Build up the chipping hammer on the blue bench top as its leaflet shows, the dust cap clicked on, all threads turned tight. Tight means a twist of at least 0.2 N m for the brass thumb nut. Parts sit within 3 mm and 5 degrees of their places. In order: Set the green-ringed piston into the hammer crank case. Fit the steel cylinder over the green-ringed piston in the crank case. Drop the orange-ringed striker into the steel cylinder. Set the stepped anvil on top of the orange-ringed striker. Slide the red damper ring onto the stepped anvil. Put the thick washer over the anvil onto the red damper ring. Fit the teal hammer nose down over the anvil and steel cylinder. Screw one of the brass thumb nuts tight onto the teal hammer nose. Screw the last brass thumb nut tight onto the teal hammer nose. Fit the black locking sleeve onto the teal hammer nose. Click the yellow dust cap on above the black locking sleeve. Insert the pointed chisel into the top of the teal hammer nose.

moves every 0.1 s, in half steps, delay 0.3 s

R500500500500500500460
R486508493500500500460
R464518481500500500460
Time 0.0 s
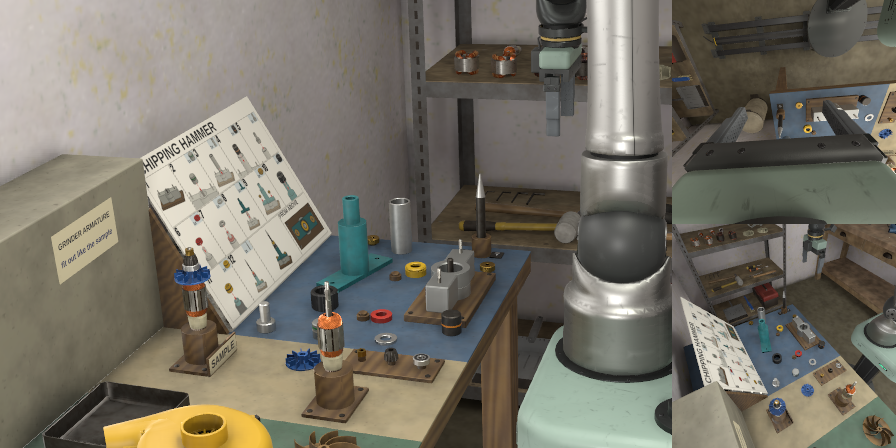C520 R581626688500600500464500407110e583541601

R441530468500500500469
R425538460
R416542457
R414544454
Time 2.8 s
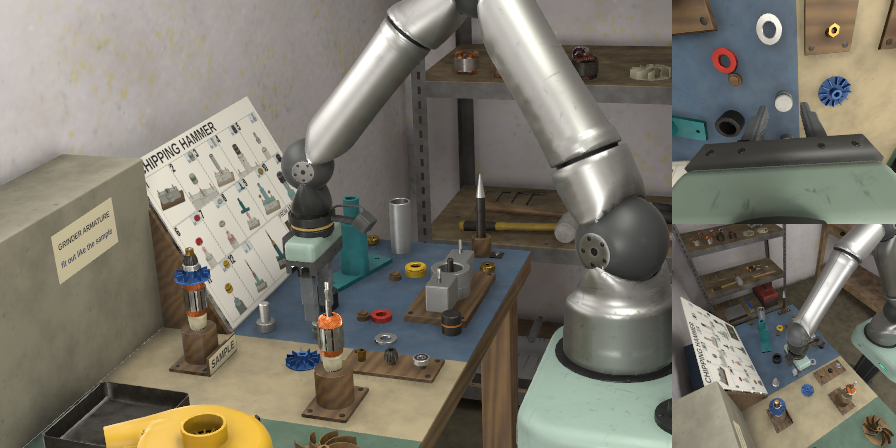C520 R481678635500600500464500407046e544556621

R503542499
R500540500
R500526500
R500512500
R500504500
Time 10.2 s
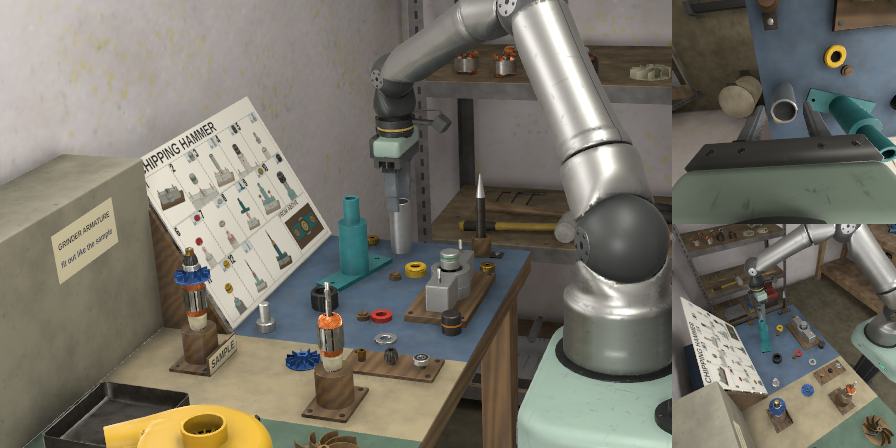C520 R516669717500600500463500407054e564571651

hold
hold
R500500500500500500460
R500500500500500500460
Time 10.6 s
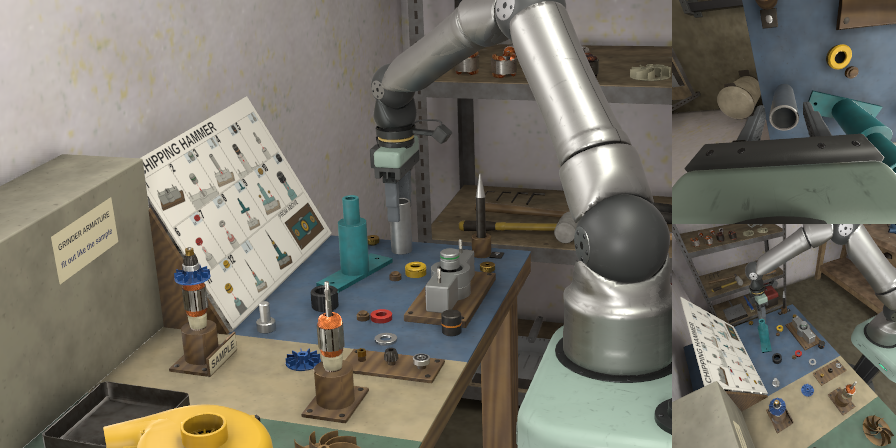C520 R516671717500600500464500407054e564572652

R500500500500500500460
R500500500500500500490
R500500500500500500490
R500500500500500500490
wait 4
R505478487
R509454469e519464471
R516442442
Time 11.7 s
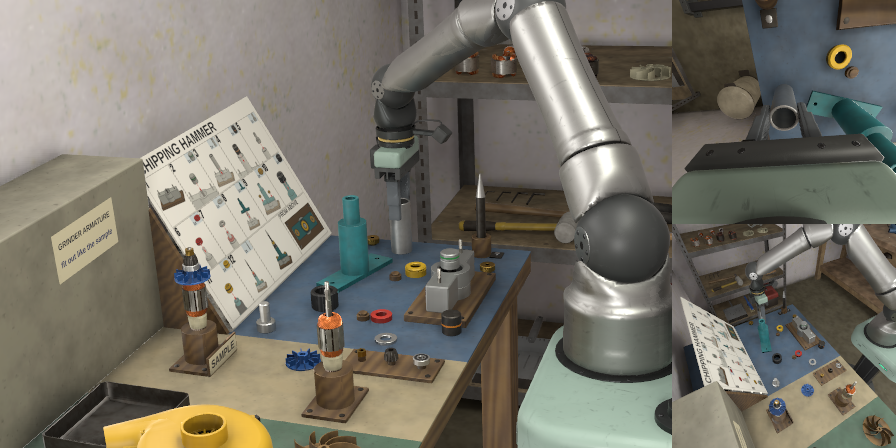C520 R516671717500600500464500407038e564572652

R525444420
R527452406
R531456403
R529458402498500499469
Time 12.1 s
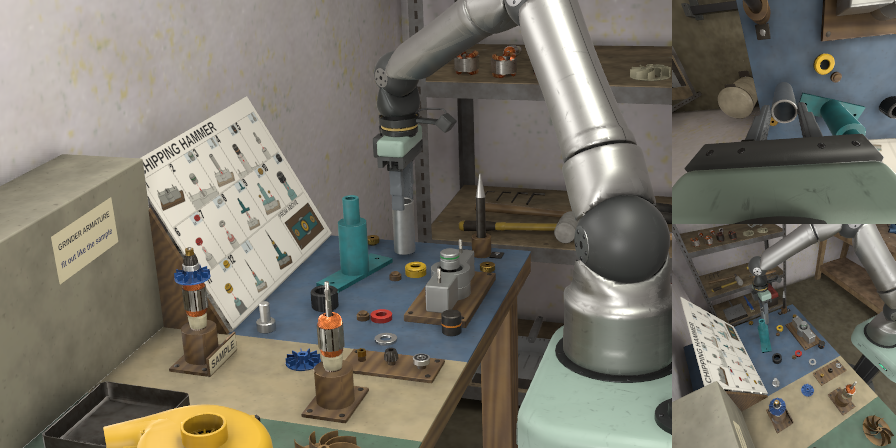C520 R519662708500600501464501407039e569560641

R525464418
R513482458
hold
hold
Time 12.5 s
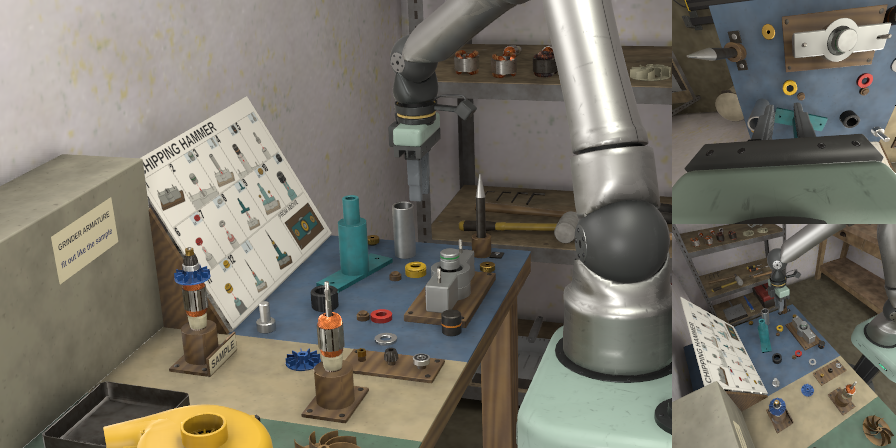C520 R524653689500600501464501407028e572550626

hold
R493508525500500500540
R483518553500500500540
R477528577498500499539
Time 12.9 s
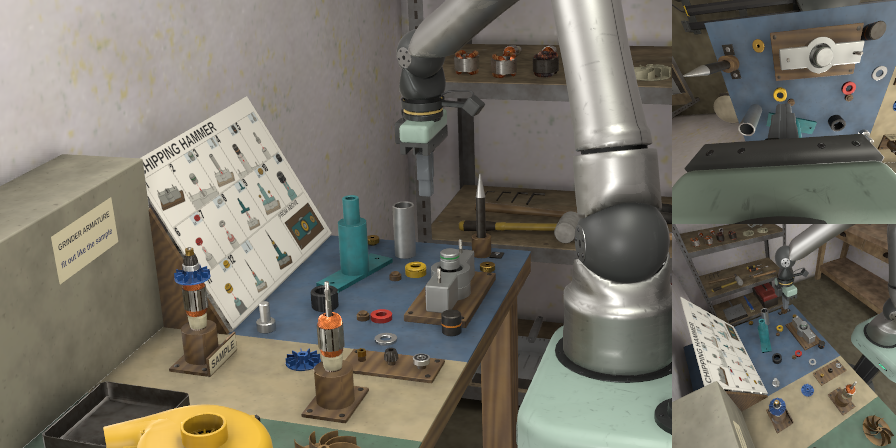C520 R526651684500600500464500407000e573548621

R473532586
R474530584
R479526571502500501500
R484518552
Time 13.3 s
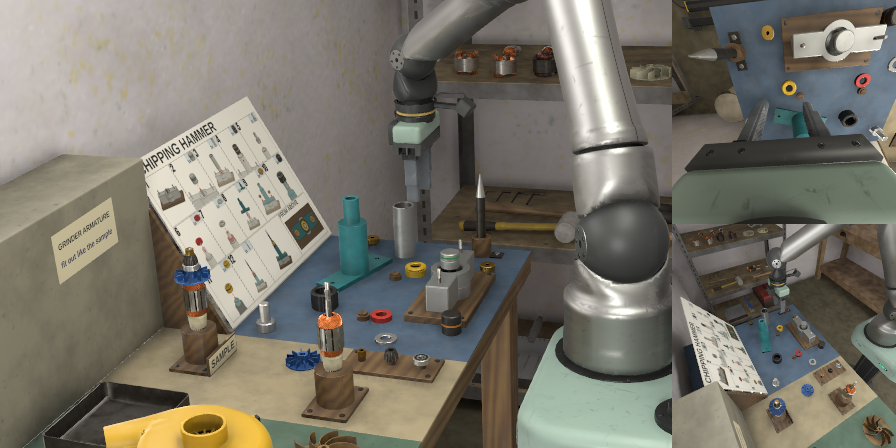C520 R523654694500600500464500407054e571553631

R489510532
R495504515
hold
hold
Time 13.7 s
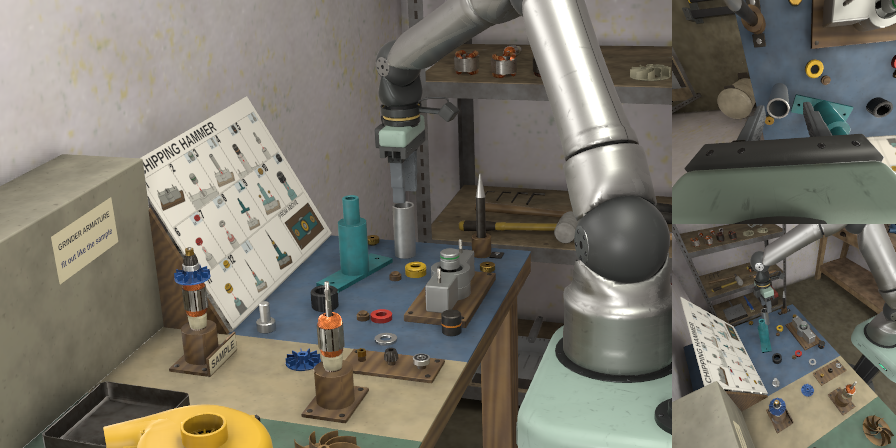C520 R518660710500600500464500407054e566564645

hold
R499518502
R501534503
R500542500
R500538500
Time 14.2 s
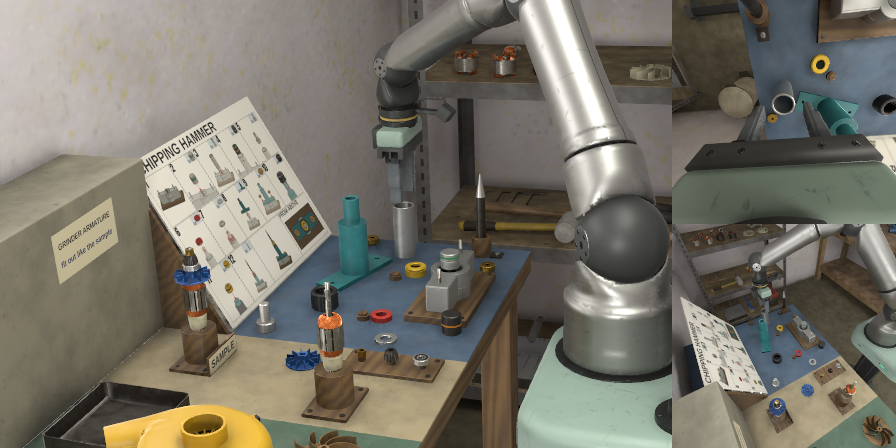C520 R517660712500600500464500407054e566565645

R500530500
R500520500
hold
hold
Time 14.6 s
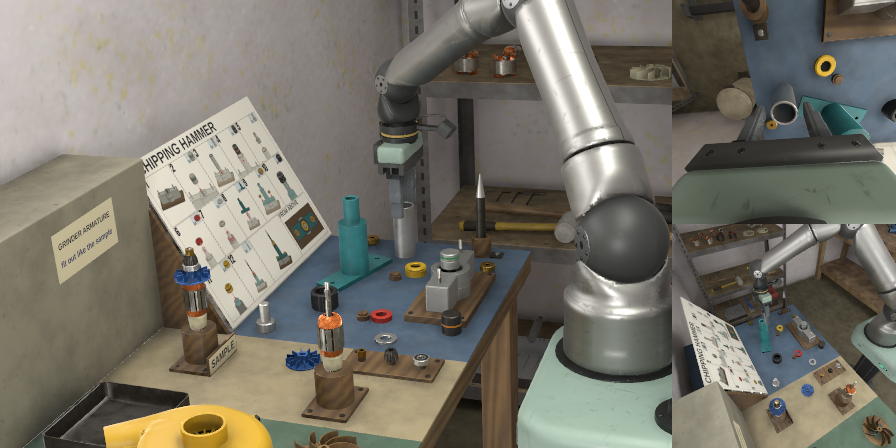C520 R517668712500600500464500407054e565567648

hold
R500500500500500500460
R500500500500500500460
R500500500500500500460
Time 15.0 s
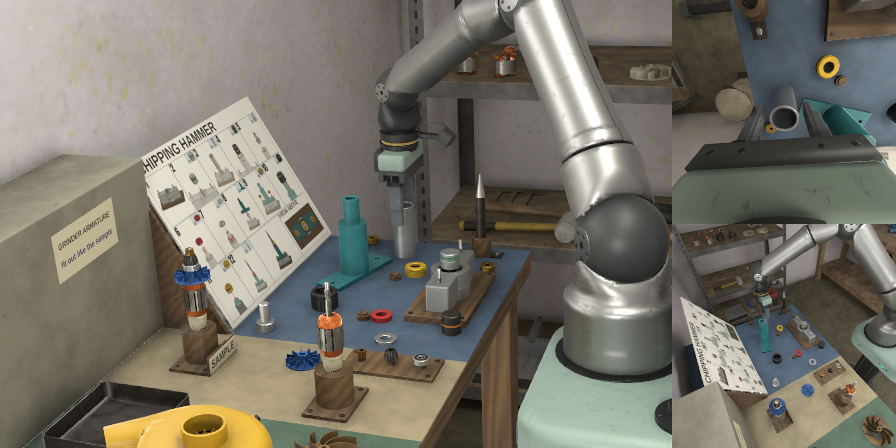C520 R517671712500600500464500407054e565568649

R500500500500500500490
R500500500500500500490
R500500500500500500490
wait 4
R504478489
R509456474
R516444448
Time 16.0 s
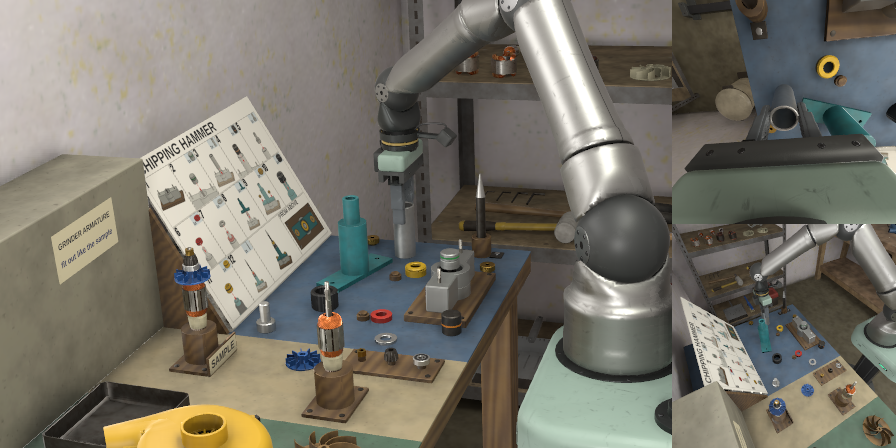C520 R517671712500600500464500407038e565568649

R522444427
R525448413e531440426
R526452409
R527454412
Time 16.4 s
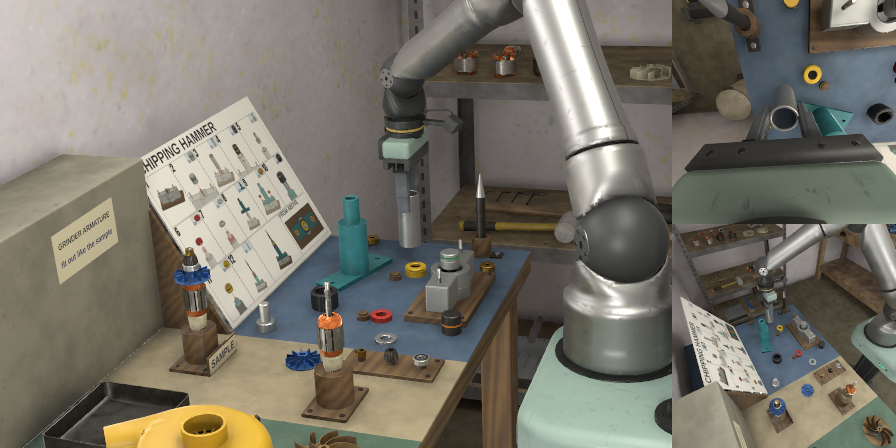C520 R521661701500600500464500407038e568558638

R525454411
R528456410
R527460412
R524468421
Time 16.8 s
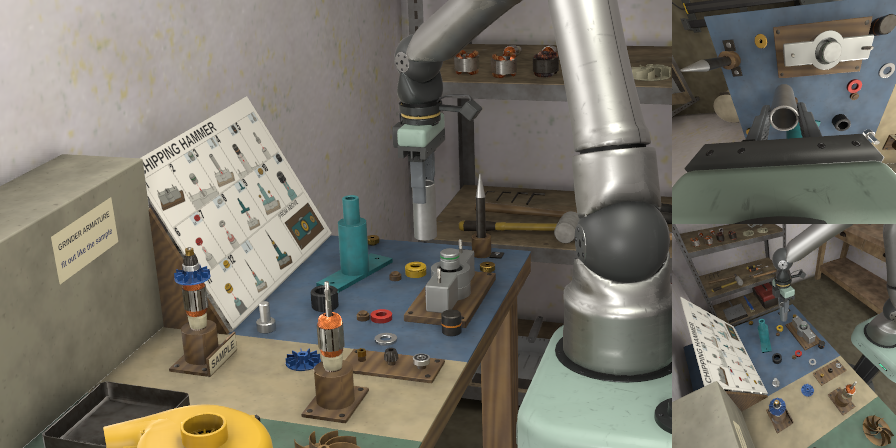C520 R526652684500600501464500407038e573549624

R520480433
R514496456
R506508477
R503508492
